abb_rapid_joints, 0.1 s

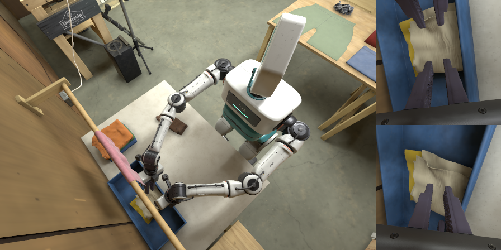R joints 88 3 -90 37 85 -60 -60, 729 -30 89, 42 22 -88, -90 -3 -44, 20. L joints 82 8 -74 45 68 -67 -54, 725 55 89, 44 -20 -88, -90 -3 -44, 19. Torso joints 291. Base. Camera 611 214 1152, -24 -35 -91, -78 62 -4
T_ROB_R: MoveAbsJ [88.0,3.0,-89.5,37.0,84.9,-60.4,-59.9], vmax, fine, tool0;
T_ROB_R: g_MoveTo 19.7;
T_ROB_L: MoveAbsJ [81.8,8.0,-74.0,45.5,67.9,-66.6,-54.2], vmax, fine, tool0;
T_ROB_L: g_MoveTo 19.5;
Set_torso [291.3];
Set_base [0.0,0.0,0.0];

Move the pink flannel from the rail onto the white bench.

T_ROB_R: MoveAbsJ [90.2,4.9,-92.0,41.0,87.0,-60.8,-57.6], vmax, fine, tool0;
T_ROB_L: MoveAbsJ [82.7,9.4,-73.8,48.9,67.9,-68.5,-52.4], vmax, fine, tool0;
Set_torso [289.7];
